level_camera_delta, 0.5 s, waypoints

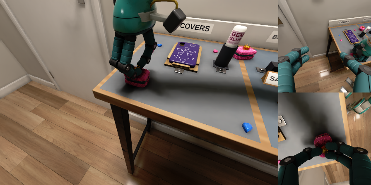R -5 162 236, -1 100 1, -61 0 -79, 6, tips 0 -14 130, 12 10 131, -12 8 130. L -235 -56 307, 51 64 58, 75 -1 -66, 75, tips 0 46 146, 12 -45 147, -12 -45 147. Base. Head -6 45. Camera 193, 0 70 71, 100 0 0

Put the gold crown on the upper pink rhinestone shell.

R500500500500500500502t500499500i500502500m500502500 L500500500500500500501t500500500i500500500m500500500 B500500500 E501500
